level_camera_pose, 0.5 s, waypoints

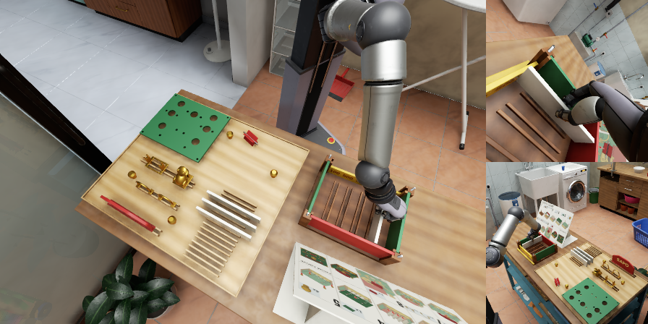R 372 677 205, 0 100 -4, 89 -2 -45, 3, tips 13 32 105, 19 48 105, 6 48 106, -9 36 47. Base. Camera 748, -2 88 48, 100 3 0
R593669301500600496589498455003t500500500i500500500m500500500r500500500 B500500500

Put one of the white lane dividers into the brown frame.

R593673301501600497589498455000t502519492i499492496m499491496
